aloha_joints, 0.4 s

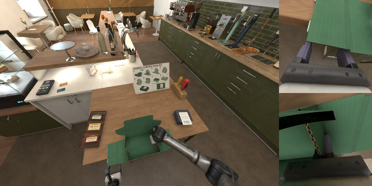R joints 27 28 -57 96 37 -88 42, 426 -146 920, 0 0 -100, 16 -99 0, 2. L joints -10 30 -57 101 -58 -62 98, 305 171 864, 85 14 -50, 17 -99 0, 66. Torso joints 568. Base. Head -4 49. Camera 239 -6 1715, 66 -5 -75, -7 -100 0
[-0.168, 0.523, -0.997, 1.757, -1.004, -1.086, 1.707, 0.70, 0.467, 0.495, -1.001, 1.674, 0.653, -1.537, 0.741, 0.03, 0.568, 0.000, 0.000, 0.000, -0.074, 0.848]

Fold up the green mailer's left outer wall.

[-0.163, 0.525, -0.993, 1.758, -0.993, -1.082, 1.699, 0.70, 0.461, 0.492, -1.006, 1.663, 0.644, -1.523, 0.739, 0.00, 0.567, 0.000, 0.000, 0.000, -0.073, 0.848]
